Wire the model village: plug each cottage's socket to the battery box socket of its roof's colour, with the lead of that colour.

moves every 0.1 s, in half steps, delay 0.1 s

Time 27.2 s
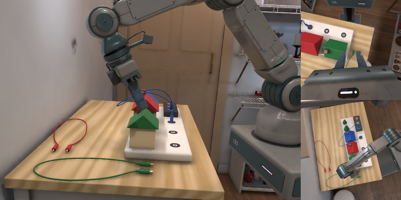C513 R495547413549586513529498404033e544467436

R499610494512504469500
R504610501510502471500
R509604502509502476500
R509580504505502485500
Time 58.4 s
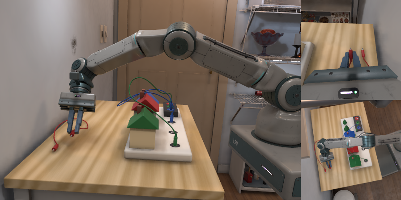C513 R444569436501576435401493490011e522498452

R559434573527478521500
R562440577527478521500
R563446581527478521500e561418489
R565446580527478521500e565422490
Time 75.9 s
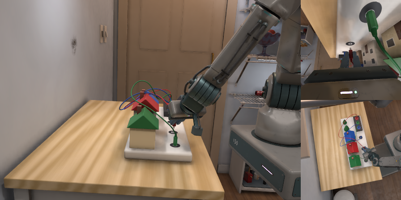C513 R523567459476565572405500468012e585458400

R498516502
R500516500
R500516500
R500516500
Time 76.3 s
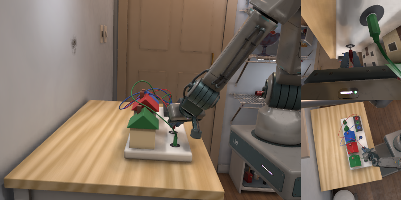C513 R522570460476564572405500468012e583461397

R500516500
R500518500
R500522500
R500524500
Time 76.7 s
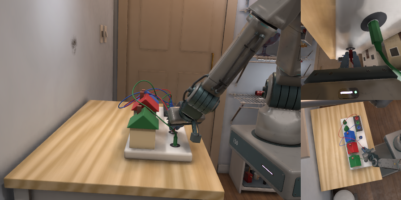C513 R522573460475564573405499468012e582464394

R500518500
R500518498
hold
hold
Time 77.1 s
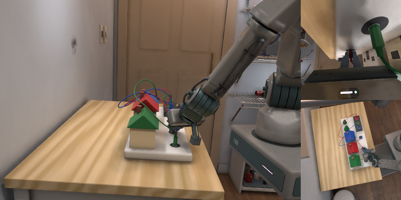C513 R522573460475563574405499469012e582465393

R500510500
R500504500495500497515
R500502500
hold
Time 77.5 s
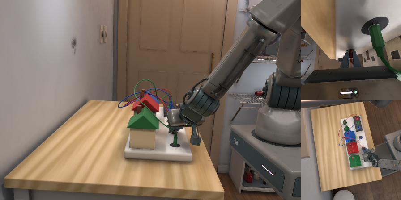C513 R522574460476563574405500469025e582465394

hold
R500496500
R502482491
R505462485
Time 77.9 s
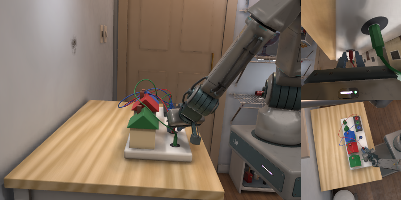C513 R522573460476564573405500469027e583462396

R508436480
R509416477500500500515
R512408471
R512410463500500500525
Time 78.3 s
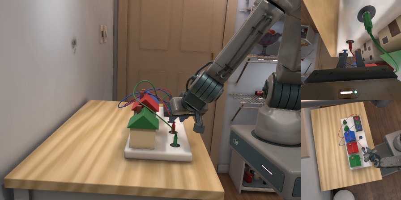C513 R524561456476564573405500468038e590453405

R515418456
R516428453502500500507
R512448463
R507468476
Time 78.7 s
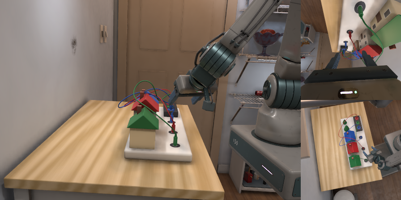C513 R527543446476565572405500468070e601443425

R504484489
R501494496500500500500
hold
hold
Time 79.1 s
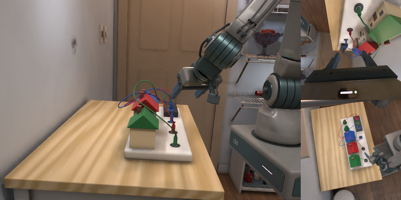C513 R528540444476564572405500468070e602442427

hold
hold
hold
hold
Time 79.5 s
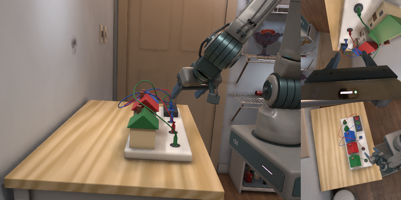C513 R528540444476564573405500468070e602442426

hold
hold
hold
hold
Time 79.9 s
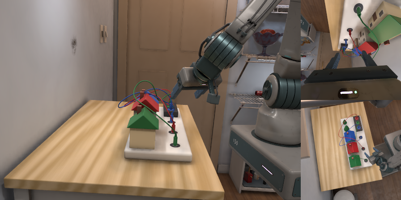C513 R528540444476564573405500468070e602442426

done
